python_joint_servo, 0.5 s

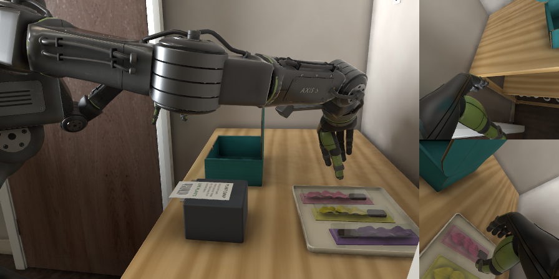R joints 73 51 -78 60 107 -53 -63, 619 -358 85, 18 -11 -98, 54 84 1, 61, tips 15 9 124, 21 85 126, 4 85 125, -12 85 122, -28 87 109. L joints 16 34 -8 124 28 -94 24, 454 269 94, 0 0 -100, -100 0 0, 96, tips 15 12 123, 21 -106 124, 4 -106 125, -13 -107 122, -28 -104 102. Torso joints 372. Base. Camera 91 -846 347, 41 87 -28, 90 -43 -3
right.servo_j([1.281, 0.893, -1.361, 1.049, 1.871, -0.919, -1.103])
right.gripper.move(0.061)
right.move_thumb(0.015, 0.009, 0.124)
right.move_index(0.021, 0.085, 0.126)
right.move_middle(0.004, 0.085, 0.125)
right.move_ring(-0.012, 0.085, 0.122)
right.move_little(-0.028, 0.087, 0.109)
left.servo_j([0.284, 0.593, -0.134, 2.156, 0.492, -1.649, 0.414])
left.gripper.move(0.096)
left.move_thumb(0.015, 0.012, 0.123)
left.move_index(0.021, -0.106, 0.124)
left.move_middle(0.004, -0.106, 0.125)
left.move_ring(-0.013, -0.107, 0.122)
left.move_little(-0.028, -0.104, 0.102)
torso.move(0.372)
base.move(0.000, 0.000, 0.000)

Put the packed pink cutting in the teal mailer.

right.servo_j([1.243, 0.846, -1.344, 0.961, 1.890, -0.925, -1.188])
right.gripper.move(0.060)
right.move_ring(-0.012, 0.086, 0.122)
right.move_little(-0.027, 0.088, 0.109)
left.servo_j([0.286, 0.593, -0.135, 2.155, 0.492, -1.649, 0.414])
